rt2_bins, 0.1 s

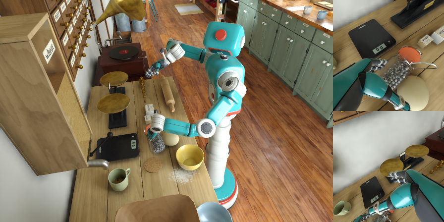R 387 -25 350, 57 67 -48, 59 -74 -32, 63, tips 10 -8 81, 14 69 82, 3 70 83, -8 70 80, -19 69 68. L 401 128 116, -48 -50 -73, -86 11 49, 63, tips 8 14 78, 17 -74 80, 1 -74 79, -10 -77 77, -23 -74 63. Camera 446 901 890, -10 -76 -64, -98 17 -5

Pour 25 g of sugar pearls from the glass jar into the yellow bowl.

0 128 128 128 128 128 128 0 128 128 128 128 128 128 128 128 128 128 128 128 128 128 128 131 127 127 139 128 126 0 130 129 127 128 128 128 128 128 128 128 128 128 127 127 127
